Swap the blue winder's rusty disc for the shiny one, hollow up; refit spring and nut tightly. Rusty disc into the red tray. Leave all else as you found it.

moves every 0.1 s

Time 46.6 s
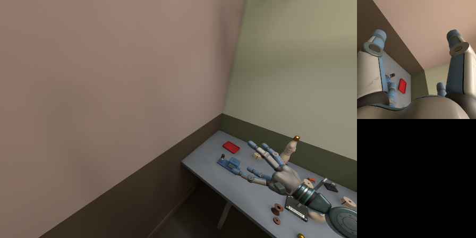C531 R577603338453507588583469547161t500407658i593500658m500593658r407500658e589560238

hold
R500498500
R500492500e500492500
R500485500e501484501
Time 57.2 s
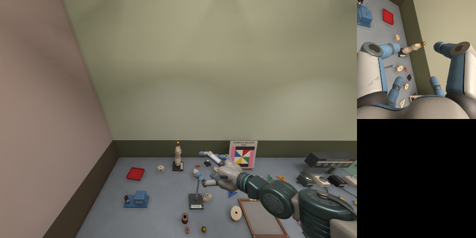C531 R528615337451548573574480564100t500442658i561500658m500561658r439500658e580557227

R458513501491498494500t500512500i488500500m500488500r512500500e525501540
R460514502492499495500t500512500i488500500m500488500r512500500e527501555
R457516502491499494500t500512500i488500500m500488500r512500500e514500566
R453519502490499493500t500506500i487500500m500487500r513500500e492499568
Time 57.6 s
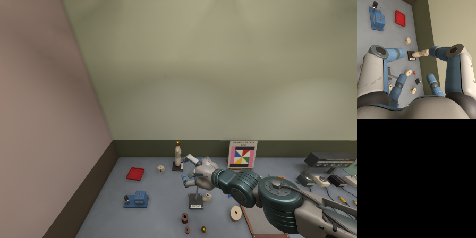C531 R510622337453561564571483568071t500457658i547500658m500547658r453500658e589557248

R450522502490499492500t500505500i494500500m500494500r506500500e474499564
R450523502490499492500i494500500m500494500r506500500e462499558
R451525503490498492500t500505499i495500499m500495499r505500499e455500553
R451526502490498492500t500501500i497500500m500497500r503500500e450501546
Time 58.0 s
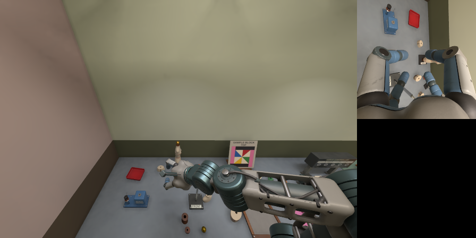C531 R490632338460575553568486572057t500463658i539500658m500538658r462500658e575556273

R452527502490498492500m500499500
R452527502490498492500
R454529503490498492500
R454530504491499493500
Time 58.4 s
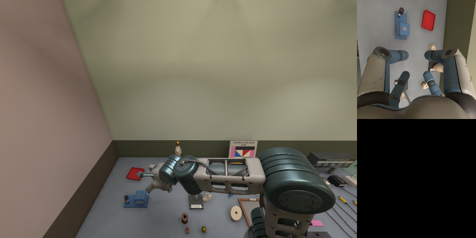C531 R470644339469587539565489575055t500463658i537500658m500537658r463500658e551559288

R455531504491499493500
R456531503490498493500
R456532504490499492500
R456533504490499492500
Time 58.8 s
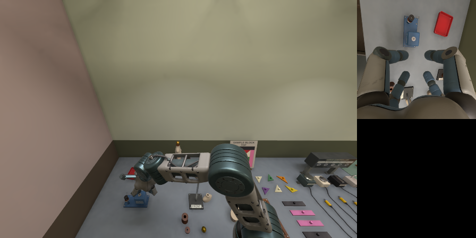C531 R452658340479594526563492578055t500463658i537500658m500537658r463500658e526568299

R456533504490499493500
R457532504490499493500
R457531504491499493500
R458530504491499492500
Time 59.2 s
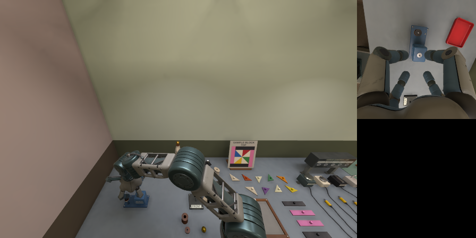C531 R434671342491599511561497579055t500463658i537500658m500537658r463500658e502581309

R464526504491499492500
R471521503492499494500
R479516502495500497500
R487510502
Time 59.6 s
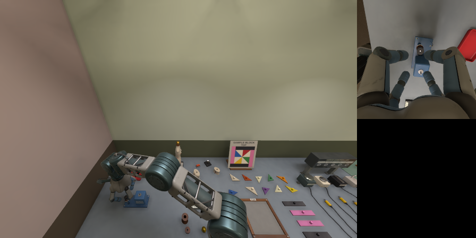C531 R421681342501600500560500580055t500463658i537500658m500537658r463500658e484593315

R494505501
hold
hold
R500499500500505500500
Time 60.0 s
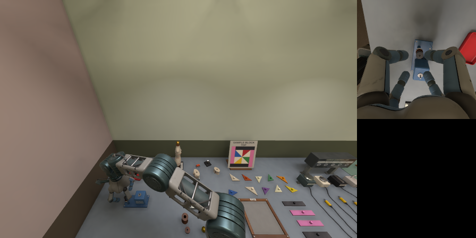C531 R419682343500600500560500580055t500463658i537500658m500537658r463500658e482595316

R500499500500512500500
R500499500500525500500e502502500
R501500500501537500500
R501500500500543500500
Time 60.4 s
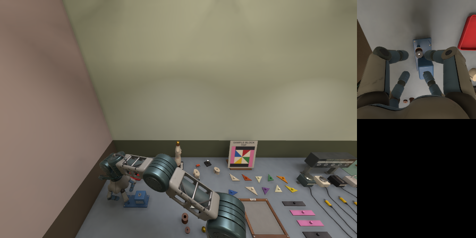C531 R419682343500600500583500555055t500463658i537500658m500537658r463500658e482595315

R499500500500544501500
R500500501500544500500
R501500500500541500500
R500500500500530500500
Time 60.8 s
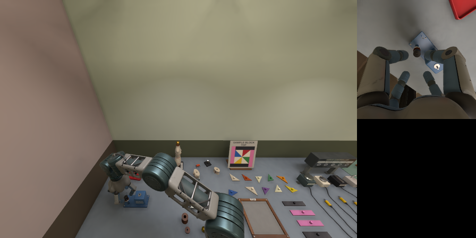C531 R419682343500600500600500496055t500463658i537500658m500537658r463500658e482593315

R500500500500519500500
R500499500500513500500
R499499502500511500500e491485498
R499500502500510500500e480470493
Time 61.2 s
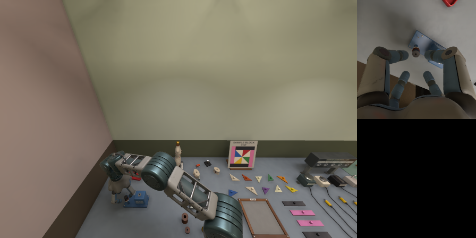C531 R419682343500600500596500472055t500463658i537500658m500537658r463500658e480591315

R499501499500510500500e477467486
R501500497501511500500e479476483
R502499499501512500500e482486482
R501499500500512499500e482492481
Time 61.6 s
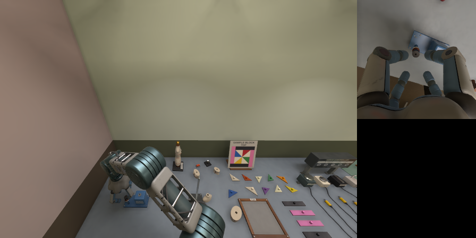C531 R419682343499600500590501457055t500463658i537500658m500537658r463500658e472580309

R500500500500512499500e482498479
R500499500501512500500e483504476
R501500500501512500500e486510476
R502500500500508499500
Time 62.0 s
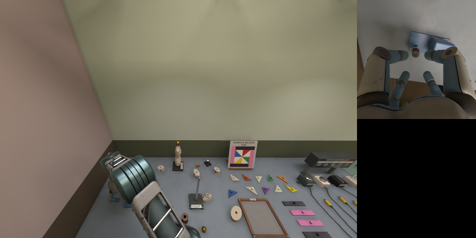C531 R419682343500600500582500442055t500463658i537500658m500537658r463500658e465581300

hold
hold
hold
hold
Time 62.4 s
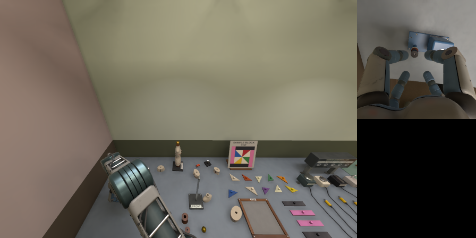C531 R419682343500600500580499440055t500463658i537500658m500537658r463500658e465582299

hold
R497507504t500506500i493500500m500494500r507500500
R495516507t500504499i495500499m500495499r505500499e493515505
R496523506t500514495i479500492m500479492r521500492
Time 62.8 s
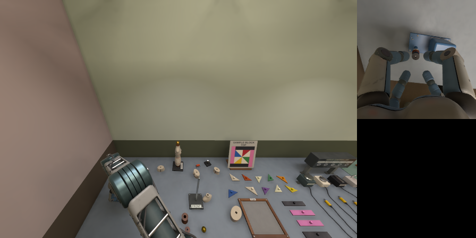C531 R418685344501600499580499440048t500467657i533500658m500534658r467500658e463585300

R498524502t500505500i494500500m500495500r506500500
R500522501m500498501
R500518501t500500502i502500503m500502503r498500503
R500510500t500502499i497500499m500498499r503500499
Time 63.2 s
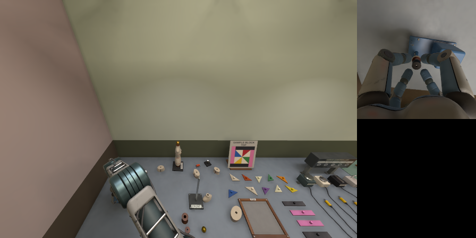C531 R418695345501600499580499440036t500472657i526500657m500527657r474500657e461590303

Rt500514494i479500490m500479491r521500490
Rt500502501i500500501m500499501r500500501
Rt500504499i492500497m500493497r508500497
Rt500503499i490500496m500492496r510500496
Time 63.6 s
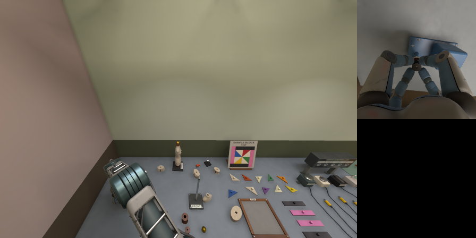C531 R418695345500600500580499440023t500479656i520500655m500520655r480500655e461591303

Rt500503498i494500497m500495497r506500497
Rt500500499i501500500m500501500r499500500
Rt500497500i503500500m500503500r497500500
Rt500495501i505500500m500504501r495500500
Rt500496501
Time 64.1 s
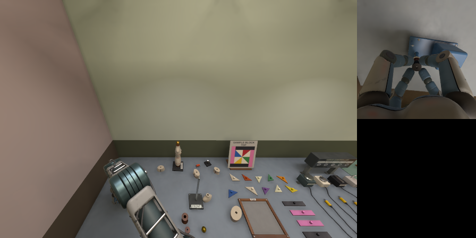C531 R418696345500600500580499440024t500478654i521500655m500521654r479500655e461591303

R501500500t500496501i504500501m500504501r495500501
Rt500496502i505500502m500506502r495500502
Rt500495502i505500502m500506502r494500502
Ri505500502m500505502
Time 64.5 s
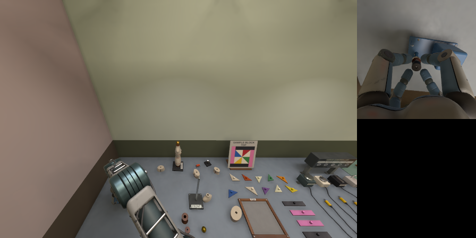C531 R418696345500600500580499440035t500473657i527500656m500527656r473500656e461591303

Rt500497501i503500501
Rm500502501r498500501
Ri501500500
Rm500501500
Rt500506500i494500500m500494500r506500500
Rt500512500i488500500m500488500r512500500
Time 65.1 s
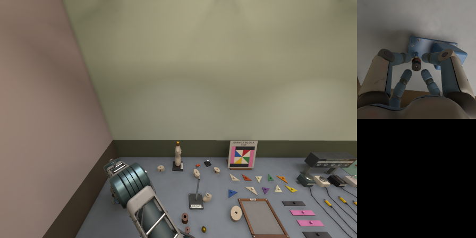C531 R418696345500600500580499440035t500473658i527500657m500527657r473500658e461591303

Rt500512500i488500500m500488500r512500500
Rt500503499i495500498m500495498r505500498
Rt500513494i481500490m500481490r520500490
Rt500520488i470500481m500470481r530500481
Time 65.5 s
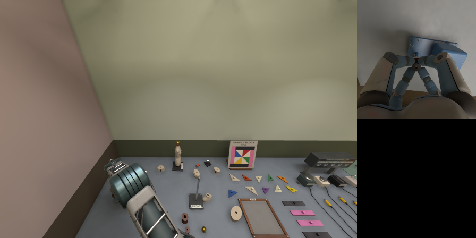C531 R418696345500600500580499440017t500482656i518500656m500518656r482500656e461591303

Rt500526484i463500474m500463474r538500474
R500499500500495501500t500527483i461500471m500461471r539500471
R500498500500488501500t500526483r539500470
R500498500501471500500
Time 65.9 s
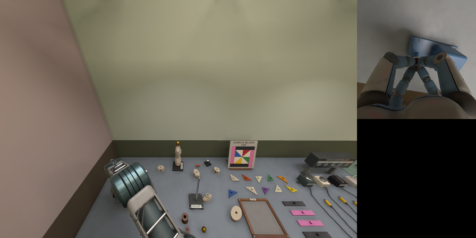C531 R418696345500600500587500451015t500483656i517500656m500517656r483500656e461590303

R500498500501455500500
R500498500500447500500
R500498500500446500500
R500498500500445500500
